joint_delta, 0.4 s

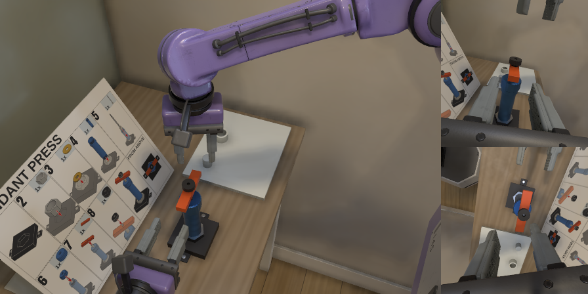R joints 146 -8 27 75 15 -84 112, 537 -34 296, 0 0 -100, 84 54 0, 44. L joints 109 46 40 99 60 -53 53, 534 74 193, 20 -98 -9, -98 -20 0, 44. Torso joints 769. Base. Camera 256 383 871, 32 -58 -74, -88 -48 -1

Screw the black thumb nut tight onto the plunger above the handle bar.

R500501500498502496501500 L515515488506488489516500
